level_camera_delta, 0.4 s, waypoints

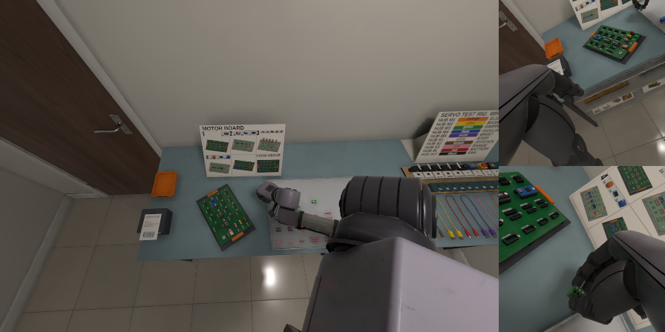R 69 849 304, 1 100 0, -68 1 73, 8, tips 15 36 124, 22 60 125, 5 58 125, -12 42 56, -28 40 51. L -290 566 -237, 17 97 -17, 14 -20 -97, 96, tips 15 12 123, 26 -105 124, 5 -106 125, -16 -106 122, -40 -102 103. Base. Head -64 60. Camera 936, 0 87 50, 100 0 0

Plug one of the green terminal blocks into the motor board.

R420500520499434500492t502520492i499489496m500489495r500500500l500500500 L499500500t500500500 B499500500 E502500
